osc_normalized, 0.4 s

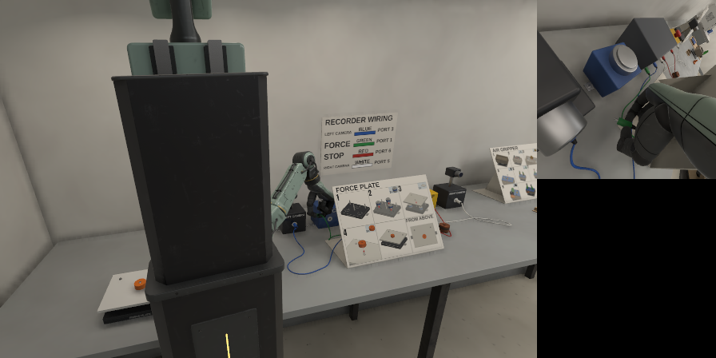R 327 -461 918, -24 25 -94, 13 -95 -28, 1, tips 22 41 128, 24 68 130, 8 54 76, -14 51 67. Base. Camera -604 28 1480, 90 -27 -34, -30 -95 -3

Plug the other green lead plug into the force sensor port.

[0.030, -0.309, -0.147, -0.126, -0.136, -0.349, 1.00, 0.000, 0.000, 0.000, 0.000, 0.000, 0.000, 0.000, 0.000, 0.000, 0.000, 0.000, 0.000, 0.000, 0.000, 0.000]
